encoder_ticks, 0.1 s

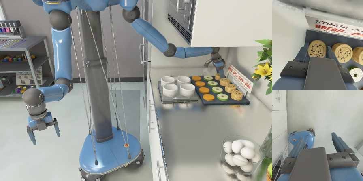R joints 29 15 102 1 -117 -29, 474 -426 45, 0 0 -100, 0 -100 0, 94. L joints 65 41 56 2 -73 -2, 384 830 50, 18 36 -91, 89 -46 0, 61. Torso joints 750. Base. Camera 1266 -356 680, -77 40 -50, 46 89 -1
2381,2223,3209,2054,722,1718,94,2791,2518,2688,2068,1214,2020,61,750,0,0,2048

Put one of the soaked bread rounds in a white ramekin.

2381,2223,3209,2054,722,1718,94,2791,2518,2695,2067,1208,2021,61,750,0,0,2048
